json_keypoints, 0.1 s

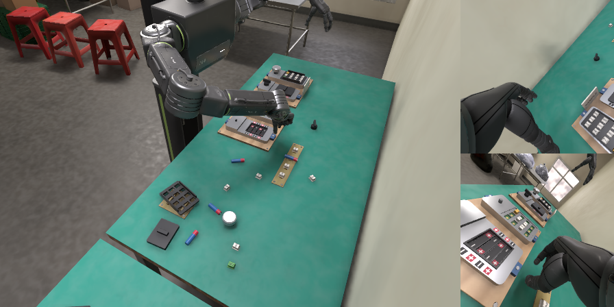R 457 -27 73, 0 0 -100, -16 99 0, 13, tips 13 21 105, 13 58 105, 5 37 62, -9 34 55, -18 33 50. L 328 465 264, 0 0 -100, -100 0 0, 81, tips 13 10 103, 18 -89 104, 3 -90 105, -11 -90 102, -24 -88 86. Base. Camera 811 -768 763, -43 55 -72, 79 62 0
{"right": {"points": [456.3, -27.2, 193.4, 459.3, -43.3, 73.4, 454.0, -10.8, 73.4], "thumb": [13.0, 21.5, 104.5], "index": [12.5, 57.5, 105.4], "middle": [5.2, 36.5, 62.1], "ring": [-8.7, 34.2, 55.0], "little": [-17.8, 33.2, 49.7]}, "left": {"points": [327.9, 465.2, 384.1, 277.4, 465.0, 264.2, 378.0, 465.0, 264.0], "thumb": [12.7, 10.4, 103.3], "index": [17.7, -89.1, 104.2], "middle": [3.4, -89.6, 105.2], "ring": [-10.5, -90.1, 102.1], "little": [-23.7, -87.9, 85.7]}, "base": [0.0, 0.0, 0.000]}

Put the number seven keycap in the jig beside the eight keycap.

{"right": {"points": [508.9, -72.4, 190.8, 512.0, -88.5, 70.8, 506.5, -56.1, 70.8], "thumb": [13.2, 22.1, 104.5], "index": [12.4, 57.1, 105.3], "middle": [4.8, 36.9, 61.5], "ring": [-8.7, 34.3, 55.3], "little": [-18.1, 33.3, 49.1]}, "left": {"points": [328.1, 465.1, 384.2, 277.5, 464.8, 264.3, 378.1, 464.8, 264.1]}, "base": [0.0, -0.2, 0.000]}
